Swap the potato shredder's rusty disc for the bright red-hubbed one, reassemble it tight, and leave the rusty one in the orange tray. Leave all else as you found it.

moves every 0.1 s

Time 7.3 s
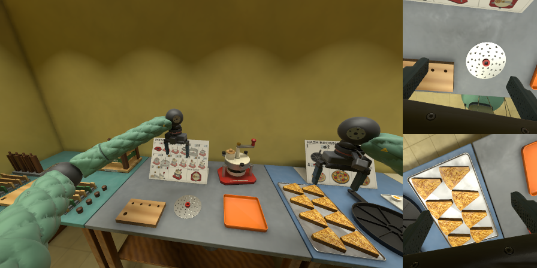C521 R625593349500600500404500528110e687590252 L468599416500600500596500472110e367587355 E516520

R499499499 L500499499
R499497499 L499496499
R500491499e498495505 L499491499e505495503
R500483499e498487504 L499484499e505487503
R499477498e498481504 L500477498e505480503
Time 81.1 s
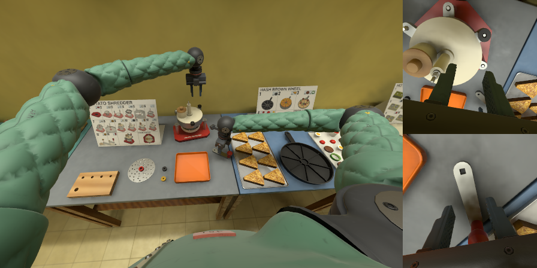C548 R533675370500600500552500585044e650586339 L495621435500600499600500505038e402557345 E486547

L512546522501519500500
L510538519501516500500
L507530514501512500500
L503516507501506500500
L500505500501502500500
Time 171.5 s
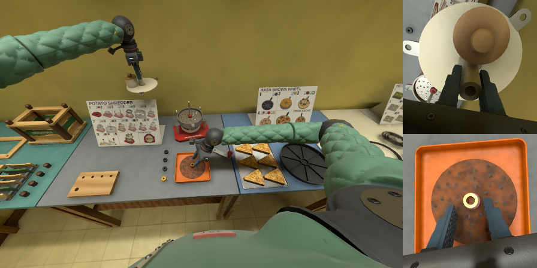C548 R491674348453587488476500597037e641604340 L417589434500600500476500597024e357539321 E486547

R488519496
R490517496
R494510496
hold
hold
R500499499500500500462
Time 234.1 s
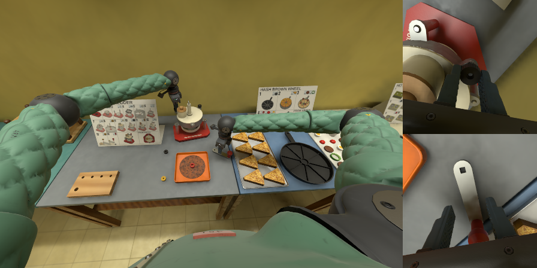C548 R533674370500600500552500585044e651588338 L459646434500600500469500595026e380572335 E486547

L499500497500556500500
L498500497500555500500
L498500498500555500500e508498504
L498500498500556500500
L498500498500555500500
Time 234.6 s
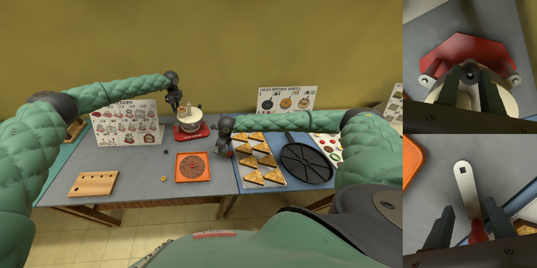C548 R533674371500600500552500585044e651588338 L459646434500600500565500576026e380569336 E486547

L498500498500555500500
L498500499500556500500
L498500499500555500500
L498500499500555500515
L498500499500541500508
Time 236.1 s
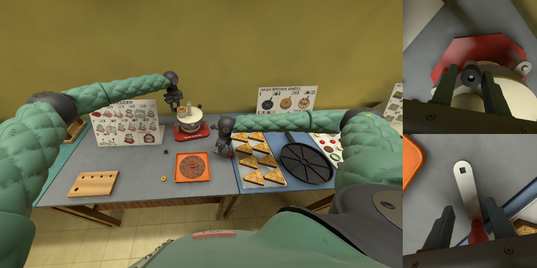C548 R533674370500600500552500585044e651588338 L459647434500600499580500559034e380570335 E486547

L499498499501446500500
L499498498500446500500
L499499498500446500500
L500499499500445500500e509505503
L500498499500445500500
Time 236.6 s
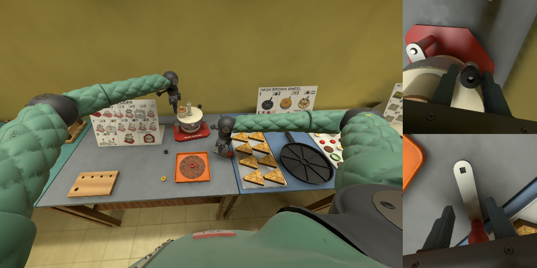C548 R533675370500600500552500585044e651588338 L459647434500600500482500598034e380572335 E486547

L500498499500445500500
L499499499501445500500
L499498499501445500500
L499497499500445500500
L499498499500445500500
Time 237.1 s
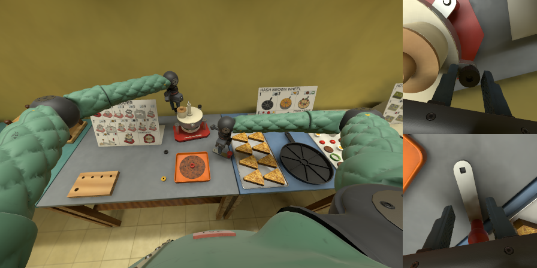C548 R533675370500600500552500585044e651588338 L459647434500600500407500536034e380573335 E486547

L499499498500446500500
L500499498500445500500
L500498499500445500500
L499498499500445500500
L499498499500446500500e509504504
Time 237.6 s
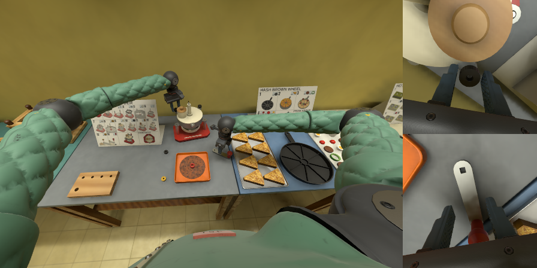C548 R533675370500600500552500585044e651588338 L459647434500600500415500447034e380576334 E486547

L499499499500446500500
L499498499500445500500
L499498498500446500500
L499498499500446500500
L500499499500452500466e511516502
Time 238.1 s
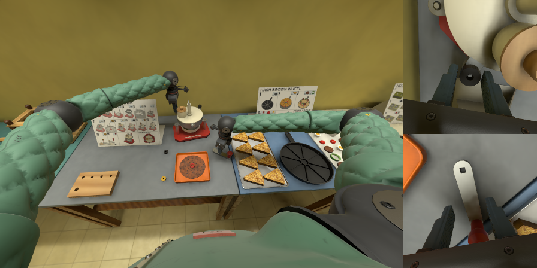C548 R533675370500600500552500585044e651588338 L458646434500600500510500401034e380578334 E486547

L500499499500473500500
L499499498500491500500
hold
L499498499
hold
hold
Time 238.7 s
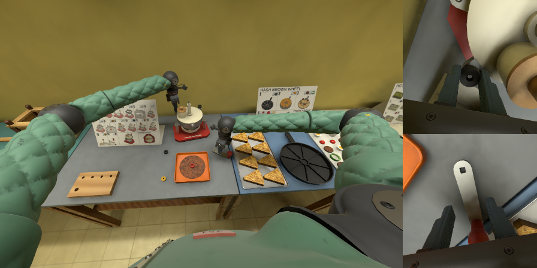C548 R533675370500600500552500585044e651588338 L459647434500600500534500406026e380581334 E486547

L499498499500523500500
L499498499500545500500
L499498499501554500500
L499498499501554500500
L499498498500554500500
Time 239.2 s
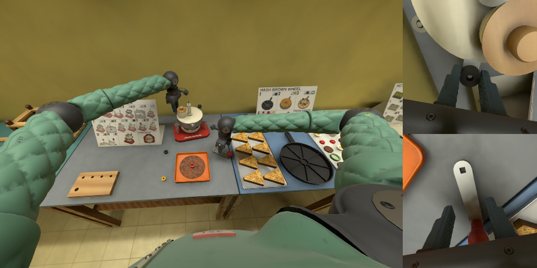C548 R533675370500600500552500585044e651588338 L459647434500600500463500407026e380578334 E486547

L499498498501555500500
L499498498501555500500
L499498498500555500500
L499498498500554500500
L499498498500555500500
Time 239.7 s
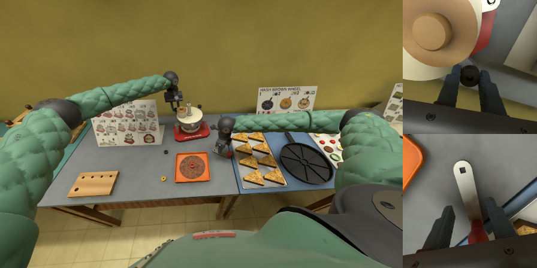C548 R533675370500600500552500585044e651588337 L459647434500600500400500494026e380576334 E486547

L499498498500555500500
L499498499500554500500
L499498499500554500500
L499498498500555500500
L499498498500555500500
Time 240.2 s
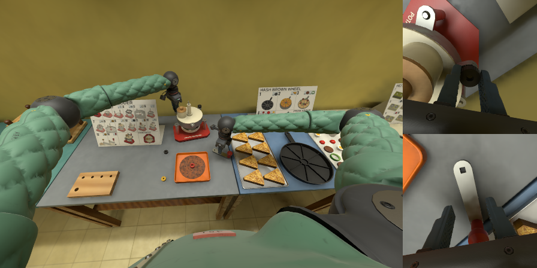C548 R533675370500600500552500585044e651588338 L459647434500600500442500581026e380574335 E486547

L499498499500554500500
L499498499500555500500
L499498499500555500500
L499498499500556500500
L499498499500554500500
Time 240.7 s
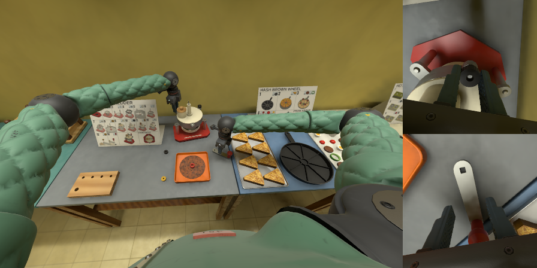C548 R533675370500600500552500585044e651588338 L459647434500600500539500592026e380572335 E486547

L499498499500553500500
L499498499500555500500
L499498499500554500500
L499498499500554500500
L499498499500554500500
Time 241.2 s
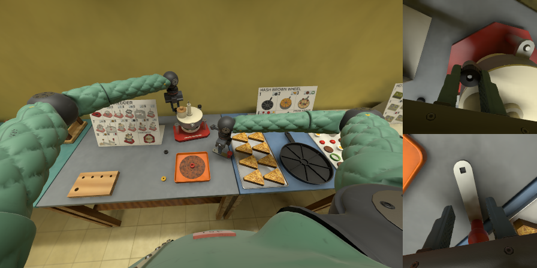C548 R533675370500600500552500585044e651588338 L459647434500600500599500515026e380570335 E486547

L499498499500554500515
L499498499500541500508
L499498499500518500500
hold
hold
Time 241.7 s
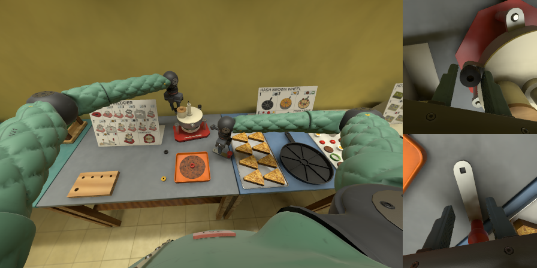C548 R533675370500600500552500585044e651588338 L459647434500600500595500469034e380570335 E486547

L500499498500486500500
L500498498500464500500
L499498498500450500500
L499498498500445500500
L499499499500445500500
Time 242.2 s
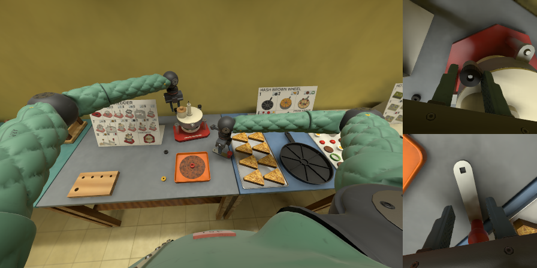C548 R533675370500600500552500585044e651588338 L459647434500600500591500542034e380571335 E486547

L500498499500445500500
L500498499500445500500
L499498499500446500500e509504504
L499498498501447500500
L499498498501446500500
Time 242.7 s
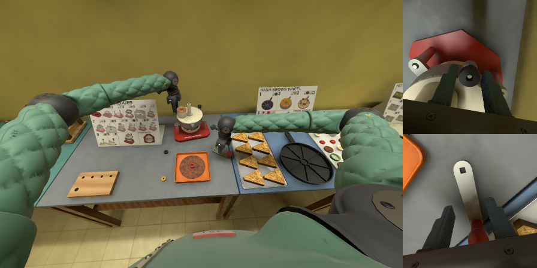C548 R533675370500600500552500585044e651588338 L459647434500600500513500599034e380571335 E486547

L499499498500445500500
L499498499500445500500
L500498499500445500500
L500498499500444500500
L499499498501445500500
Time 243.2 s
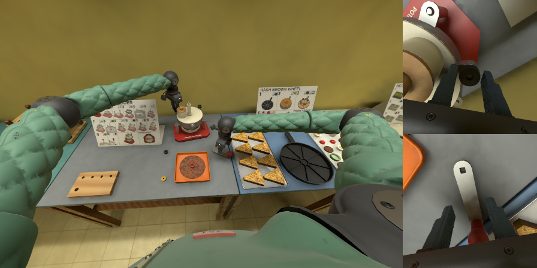C548 R533675370500600500552500585044e651588338 L459647434500600500421500562034e380574335 E486547

L499499498501446500500
L499498498500446500500
L500498499500446500500
L500498499500445500500
L499498499500445500500
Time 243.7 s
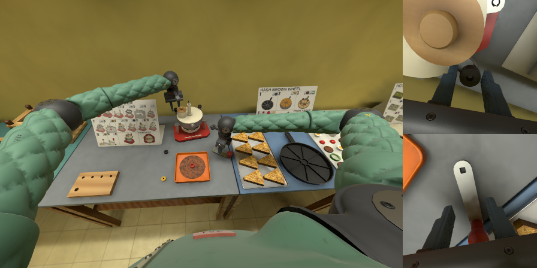C548 R533675370500600500552500585044e651588338 L459647434500600500403500476034e380576334 E486547

L499498499500445500500
L499499498500447500500
L499499498500445500500
L499498498500445500500
L500498499500446500500e510505504
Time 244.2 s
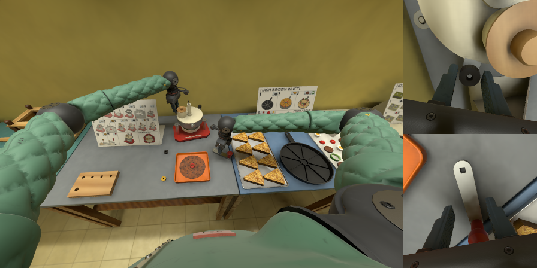C548 R533675370500600500552500585044e651588338 L459647434500600500480500402034e380580334 E486547

L500498499500446500500e511519501
L500498499500453500466e515539497
L499500498500473500500
Le511514501
hold
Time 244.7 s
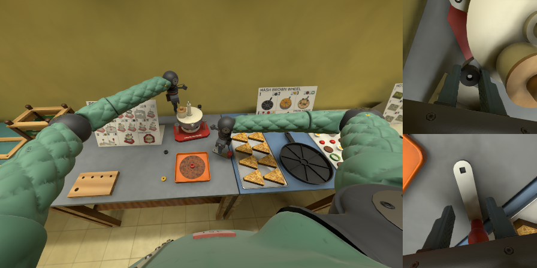C548 R533675370500600500552500585044e651588338 L459646434500600500534500406025e382590332 E486547

hold
hold
L499499499500522500500e507492506
L499499499501545500500
L499500499501554500500
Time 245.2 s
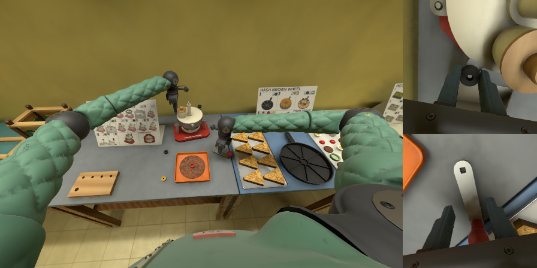C548 R533675371500600500552500585044e651588338 L459646434500600499492500400025e381587333 E486547

L499500499501556500500
L499500499501555500500
L499500499501556500500
L499500499501555500500
L499500499501554500500
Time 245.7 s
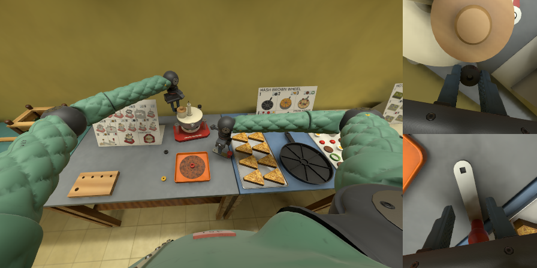C548 R533675371500600500552500585044e651588338 L459647434500600500411499455025e381583334 E486547

L499500499501555500500
L499500499500555500500
L499500499500556500500
L499500499500554499500
L499500499500555499500
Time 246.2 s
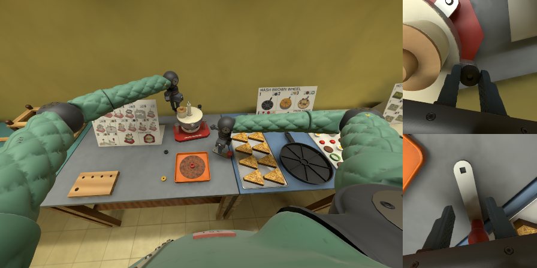C548 R533675371500600500552500585044e651588338 L459647434500600500409500542025e380579334 E486547

L499500499500556499500
L499500499500555500500
L500500499500554500500
L500500499500554500500
L500500499500556500500
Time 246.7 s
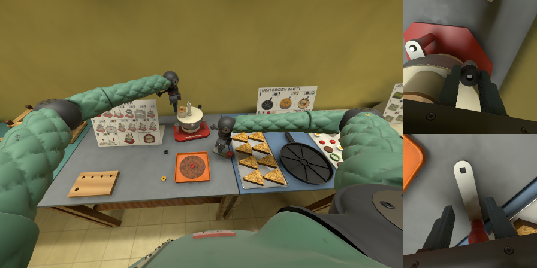C548 R533675371500600500552500585044e651588338 L459647434500600501500499600025e380576335 E486547

L500500499499555500500
L500500498499554500500
L500500498500554500500
L500500498500556500500
L499500498500556500500
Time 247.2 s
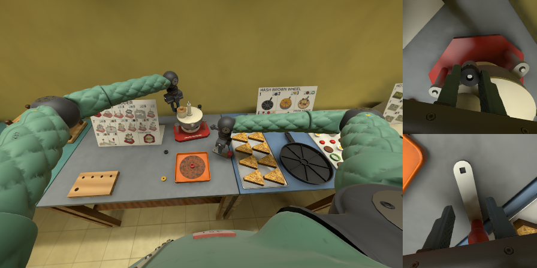C548 R533675370500600500552500585044e651588338 L459647434500600500585500553025e380574335 E486547

L499500498500555500500
L499500498500556500500
L500500498500555501514e510493506
L499500498500542501509
L499500498500520500500
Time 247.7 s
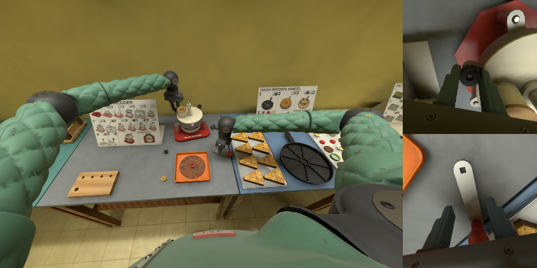C548 R533675370500600500552500585044e651588338 L459646434500600500596500472027e380570336 E486547

hold
hold
L500497498500486500500
L500498498500464500500
L499498499500449500500
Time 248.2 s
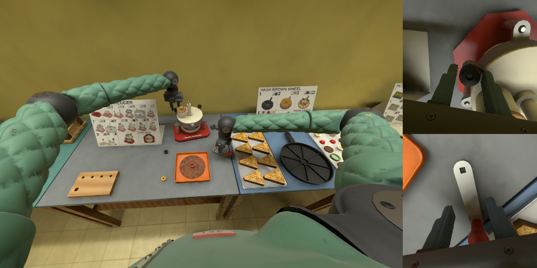C548 R533675370500600500552500585044e651588338 L459647434500600500600500492034e380570335 E486547

L499499499500445500500
L499499499500445500500
L500499498500445500500
L500498499500445500500
L499498499500446500500e509503504
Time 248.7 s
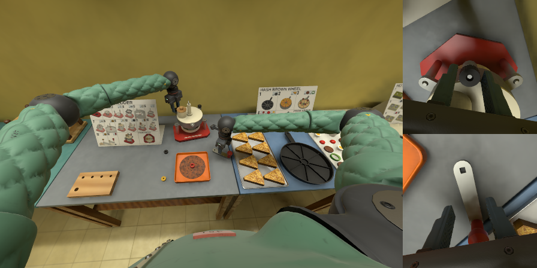C548 R533675370500600500552500585044e651588338 L459647434500600500559500581034e380572335 E486547

L499498499501445500500
L499498498501446500500
L499499498500445500500
L499499499500445500500
L500498499500446500500
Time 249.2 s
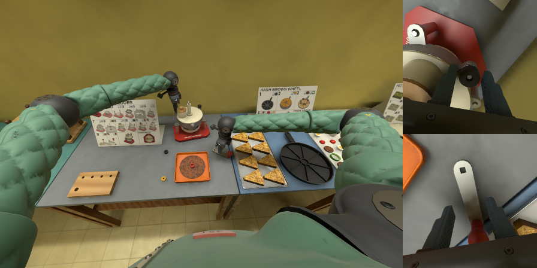C548 R533675370500600500552500585044e651588338 L459647434500600500453500588034e380573335 E486547

L500498498500446500500
L499498498501446500500
L499499498501444500500
L499499499500446500500
L500499499500445500500
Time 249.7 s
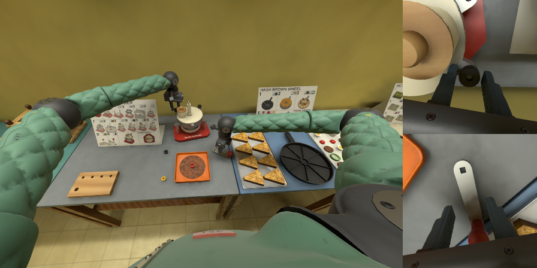C548 R533675370500600500552500585044e651588338 L459647434500600500400500506034e380575335 E486547

L500498499500446500500
L499498498500446500500
L499499498500445500500
L499499498500446500500
L499499499500447500500
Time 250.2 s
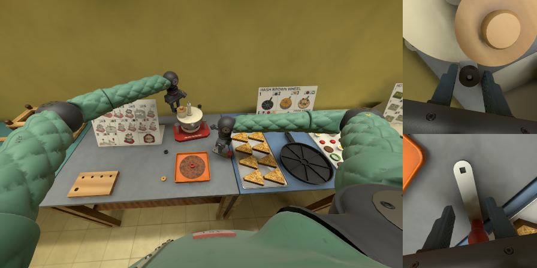C548 R533675370500600500552500585044e651588338 L459647434500600500434500425034e380578334 E486547

L499499499500445500500
L500498499500446500500
L500498499501446500500e513528500
L499498498500453500466e515540497
L499501497500472500500
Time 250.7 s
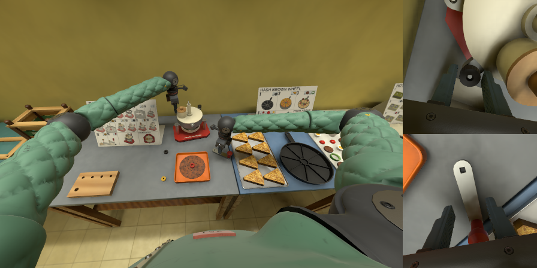C548 R533675370500600500552500585044e651588338 L458647434500600500531499405034e382589332 E486547

hold
L500498499
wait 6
L500497499
hold
hold
L500497498500523500500
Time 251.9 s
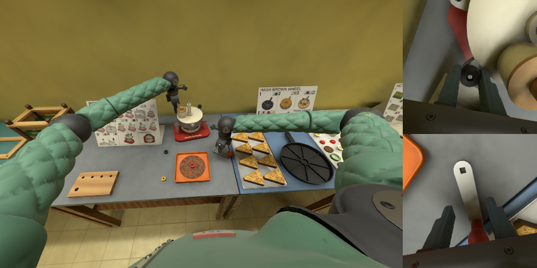C548 R533675370500600500552500585044e651588337 L459647434500600500534500406025e382590332 E486547

L500497498500545500500e506489506
L500497498500554500500
L500497498500554500500
L500497499500554500500
L500497499500555500500
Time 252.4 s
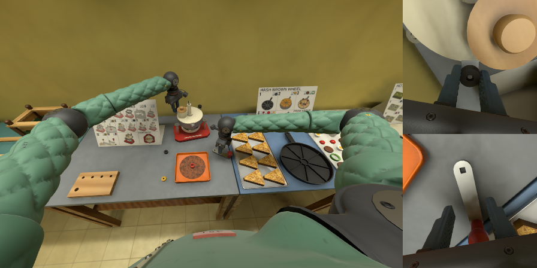C548 R534675370500600500552500585044e651588337 L459647434500600500436500423025e381585333 E486547

L500497498500555500500
L499497498500554500500
L499497498500554500500
L499497498500553500500
L499497498500555500500
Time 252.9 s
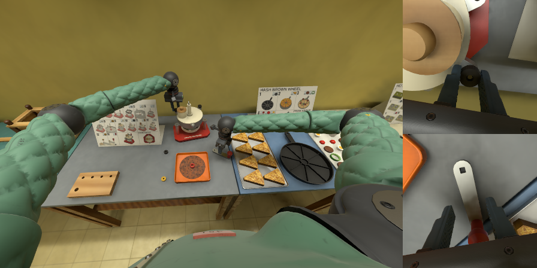C548 R533675370500600500552500585044e651588337 L459647434500600500401500514025e380581333 E486547

L499497499500555500500
L499497499500554500500
L499497498500554500500
L499497498500554500500
L499497499500554500500
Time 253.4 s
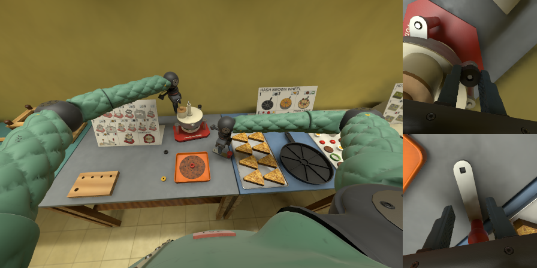C548 R533675370500600500552500585044e651588337 L459648434500600500451500587025e380577334 E486547

L499497499500555500500
L499497498500555500500
L499497498500555500500
L499498498500556500500
L500498498500556500500
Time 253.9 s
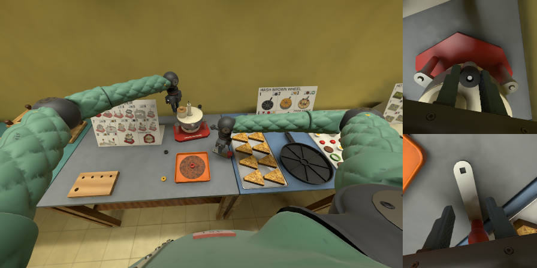C548 R533675370500600500552500585044e651588337 L459648434500600500556500583026e380575334 E486547

L500498498500556500500
L500498498500556500500
L499498498500555500500
L499498499500556500500
L499498499500556500500e510494506
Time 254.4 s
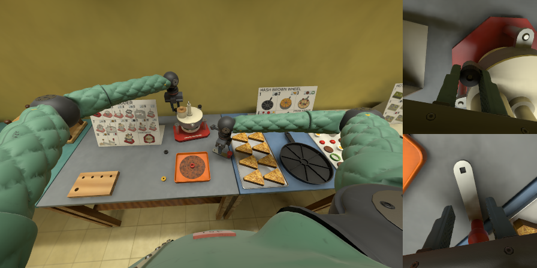C548 R533675370500600500552500585044e651588338 L459647434500600500600500505027e380573335 E486547

L499498499500541500500
L499498498500520500500
hold
hold
hold
L500498498500501500514
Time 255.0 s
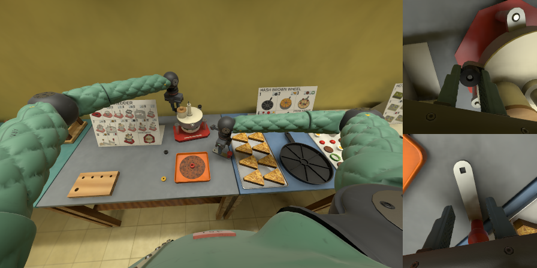C548 R533675370500600500552500585044e651588337 L459648434500600500595500470026e380570335 E486547

L500498498500501500510
hold
hold
hold
L499493499
L499483499500499500504
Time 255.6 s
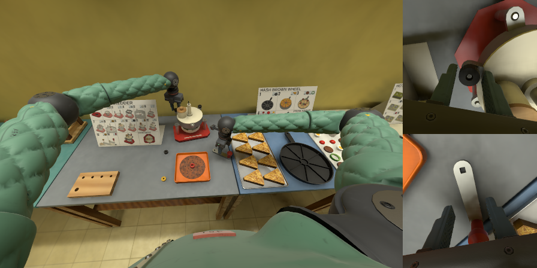C548 R533675370500600500552500585044e651588338 L459647434500600499595500469036e380570336 E486547

L499473499500494500500
L499467498501487500500
L498462492501478500500
L496459483500467500500
L493468469499463500500e483487491
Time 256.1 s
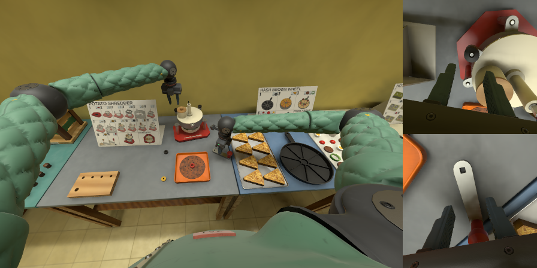C548 R533675370500600500552500585044e651588337 L458630431500600500600500502040e375562334 E486547

L489484456500465500500e474493485
L487495447500465499500
L487499446500466499500
L488503446499466500500
L489508448499465500500
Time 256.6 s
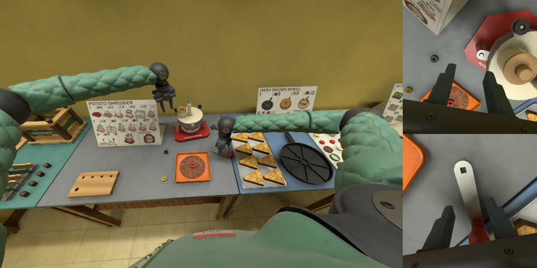C548 R534675371500600500552500585044e651588338 L452626405500600501579500562040e357559322 E486547

L490519452499463499500
L491531460499462499500
L492541467499463500500
L494547474500465500500e494525491
L495549479500466500500e498529493
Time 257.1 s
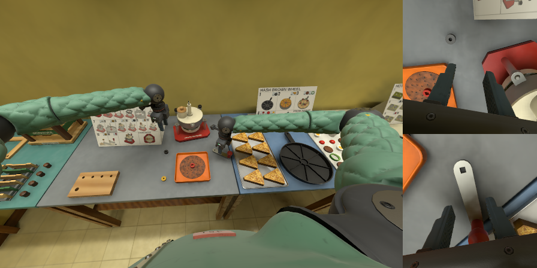C548 R534675371500600500552500585044e651588338 L448643386500600500522500598040e347569312 E486547

L495550480500466500500e498531492
L495548481500467500500
L495549480500467500500
L496542483500472500500
L497533486501478500500
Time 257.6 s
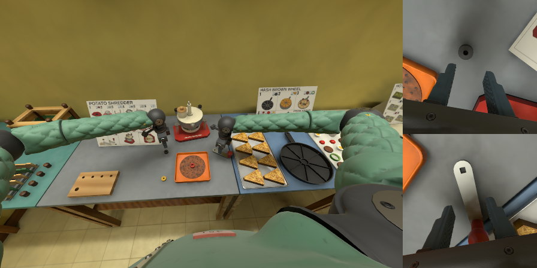C548 R534675371500600500552500585044e651588338 L446670376500600499462500593040e345585306 E486547

L498520491501486500500
hold
hold
hold
L499501499
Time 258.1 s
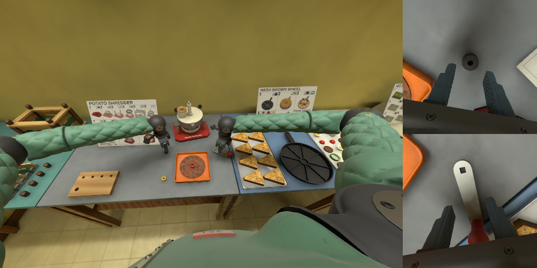C548 R534675371500600500552500585044e651588338 L445675374500600500451500587040e345588304 E486547

L499509499
L499518499
L499522499
L500521499500500499500
L500512499
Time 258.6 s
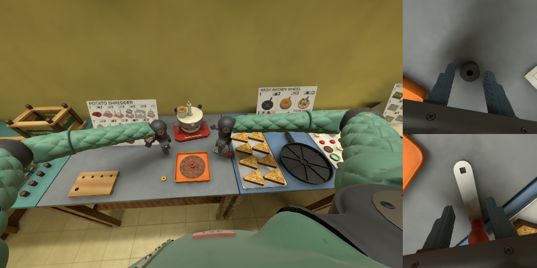C548 R534675371500600500552500585044e651588338 L445684374500600500451500587040e346593304 E486547

hold
hold
L499498498500500500460
hold
L500499499
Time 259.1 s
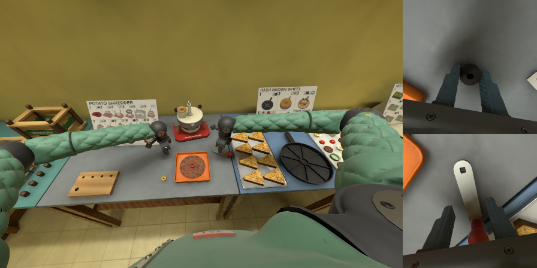C548 R534675371500600500552500585044e651588338 L445685374500600500451500587026e346594304 E486547

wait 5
L499500499
hold
hold
L500490499500498500500
L501479500500495500500
